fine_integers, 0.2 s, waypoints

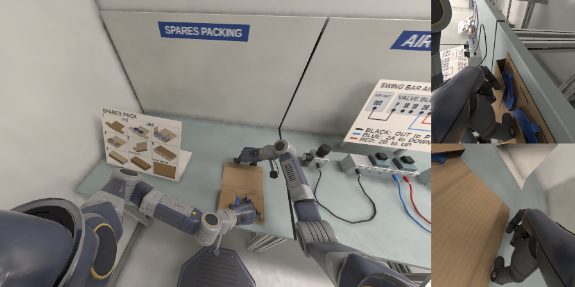R 558 -67 18, 26 10 -96, -1 100 10, 29, tips 15 17 107, 16 78 107, 6 44 74, -10 41 66, -21 39 60. L 333 -71 26, 71 -4 -71, 3 100 -3, 29, tips 16 -16 107, 16 -77 108, 6 -44 75, -10 -40 66, -22 -39 60. Base. Camera 111 13 657, 66 11 -74, 16 -99 0
55778,-6727,1762,-32,28742,1406,2913,1543,1655,10675,1596,7763,10731,624,4374,7418,-998,4051,6605,-2149,3932,6003,33302,-7065,2574,268,23567,-461,2908,1579,-1644,10673,1593,-7727,10766,610,-4378,7463,-967,-4004,6630,-2159,-3913,5981,0,0,0

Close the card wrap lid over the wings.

55272,-6713,3463,-13,28764,1404,2953,1769,1591,10657,1584,7757,10734,625,4375,7429,-1001,4055,6545,-2128,3942,6005,33403,-6946,2025,275,23599,-282,3016,1583,-1616,10668,1593,-7925,10866,611,-4381,7469,-967,-4005,6634,-2059,-3912,5935,-11,0,-7
